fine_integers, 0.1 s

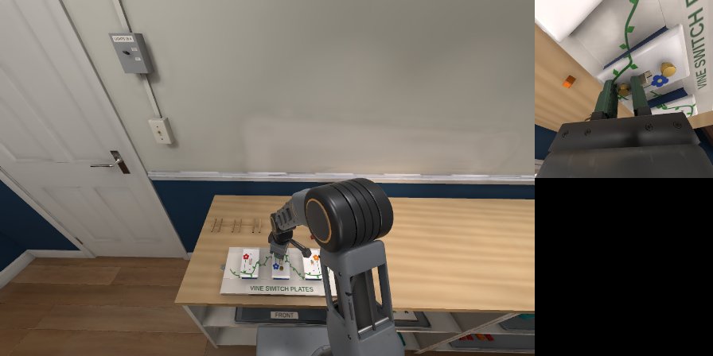R 414 117 69, 0 0 -100, -91 40 0, 24. Base. Camera 27 167 730, 80 0 -60, 1 -100 0
41360,11670,6917,17137,-26305,39,2355,0,0,0

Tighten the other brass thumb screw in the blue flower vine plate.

41348,11677,6939,17188,-26266,22,2855,0,1,1
